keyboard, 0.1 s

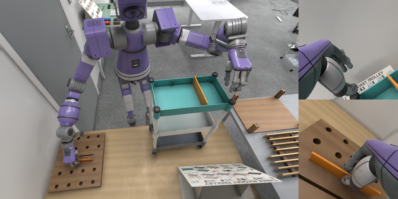R -457 961 283, 0 100 0, 12 0 -99, 1, tips 15 38 124, 24 54 126, 6 54 125, -10 42 56. L 320 413 407, 1 94 -33, -3 33 94, 36, tips 15 -21 124, 23 -72 126, 6 -72 125, -10 -40 66. Base. Camera 989, 0 77 63, 100 0 0

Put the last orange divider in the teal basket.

R> d2 r15 s1 x1 ring 0 1 -1 L> x1
